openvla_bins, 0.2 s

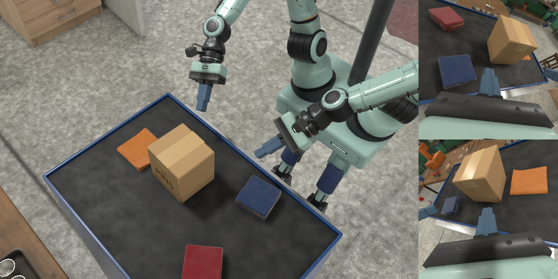R -22 -92 1125, -20 98 -3, -87 -16 46, 0. L 132 35 1029, -79 53 30, -43 -84 34, 0. Camera 956, 0 -60 -80

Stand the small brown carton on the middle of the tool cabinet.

109 133 124 130 129 134 0 106 135 124 128 130 131 0
